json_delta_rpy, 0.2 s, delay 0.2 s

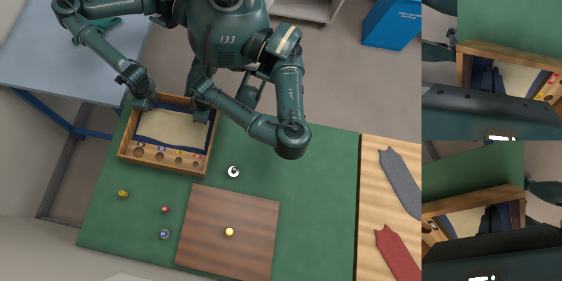R 359 -123 31, 0 0 -100, -94 -34 0, 2. L 291 75 30, 2 0 -100, 94 33 2, 2. Base. Camera 620 315 961, -27 -17 -95, -53 85 0

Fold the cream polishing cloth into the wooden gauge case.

{"right": {"position": {"x": 0.1, "y": -0.5, "z": 0.1}, "grip": 0.00}, "left": {"position": {"x": 0.4, "y": 0.4, "z": -0.2}}}
